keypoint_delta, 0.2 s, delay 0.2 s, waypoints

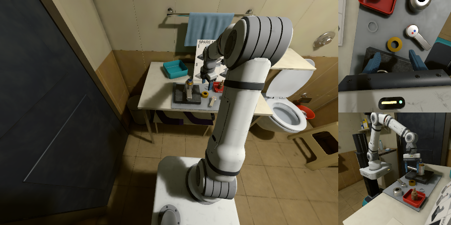R 255 504 606, 18 98 7, 34 1 -94, 66. Base. Camera 622, 0 80 60, 100 0 0

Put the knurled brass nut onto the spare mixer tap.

R522523509487504492467504486 B500500500
